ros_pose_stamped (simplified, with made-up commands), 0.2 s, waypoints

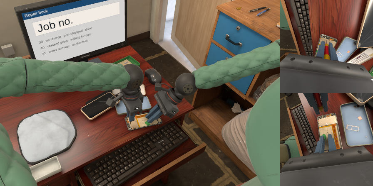R 608 -194 21, 15 66 -74, 97 -22 0, 13. L 630 -115 57, -1 -1 -100, 99 -15 -1, 13. Base. Camera 95 211 824, 58 -40 -71, -53 -85 4
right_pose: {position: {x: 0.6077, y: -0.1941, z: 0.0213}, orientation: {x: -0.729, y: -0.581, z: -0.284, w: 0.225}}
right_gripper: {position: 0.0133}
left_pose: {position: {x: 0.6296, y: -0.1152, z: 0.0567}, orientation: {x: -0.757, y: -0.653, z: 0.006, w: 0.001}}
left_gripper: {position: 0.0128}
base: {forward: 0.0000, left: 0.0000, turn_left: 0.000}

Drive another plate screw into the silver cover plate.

right_pose: {position: {x: 0.6068, y: -0.1940, z: 0.0158}, orientation: {x: -0.730, y: -0.582, z: -0.279, w: 0.224}}
left_pose: {position: {x: 0.6295, y: -0.1150, z: 0.0532}, orientation: {x: -0.894, y: -0.448, z: 0.005, w: -0.001}}
left_gripper: {position: 0.0000}
